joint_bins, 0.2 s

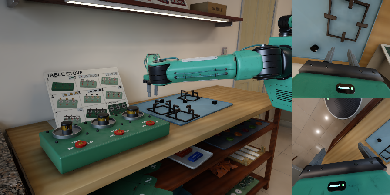R joints 117 53 -80 135 -56 100 -77, 342 -198 295, 0 0 -100, 28 96 0, 110. L joints 76 60 -72 82 82 -95 39, 636 477 86, -1 0 -100, -32 95 0, 43. Torso joints 568. Base. Camera -522 961 381, 91 -35 -24, -36 -93 0

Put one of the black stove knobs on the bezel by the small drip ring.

128 128 128 128 128 128 128 255 129 107 127 115 121 129 138 99 128 128 128 128
